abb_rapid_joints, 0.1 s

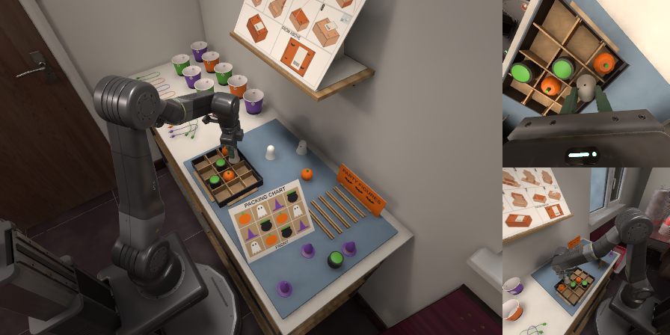R joints -35 31 86 0 62 -100, 489 221 91, 0 0 -100, 71 71 0, 32. Torso joints 373. Base. Camera 184 -447 883, 31 55 -78, 84 -54 -4
MoveAbsJ [-35.0,31.3,86.3,0.0,62.3,-99.9], vmax, fine, tool0;
g_MoveTo 31.5;
Set_torso [372.7];
Set_base [0.0,0.0,0.0];

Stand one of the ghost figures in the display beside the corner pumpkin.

MoveAbsJ [-35.0,32.9,87.6,0.0,59.3,-99.9], vmax, fine, tool0;
g_MoveTo 26.6;
